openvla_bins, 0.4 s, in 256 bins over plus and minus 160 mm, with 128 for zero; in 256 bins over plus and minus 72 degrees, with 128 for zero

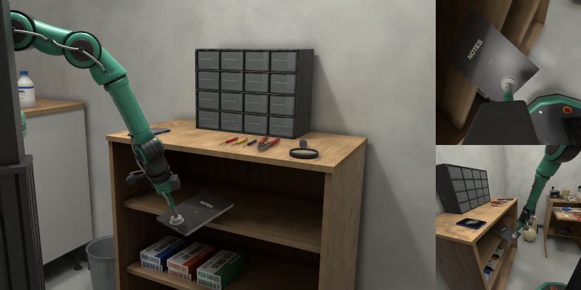R -125 239 1356, 24 82 52, 2 53 -85, 0. Camera 1170, 0 -97 -22

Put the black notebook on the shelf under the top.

169 134 166 118 111 127 0
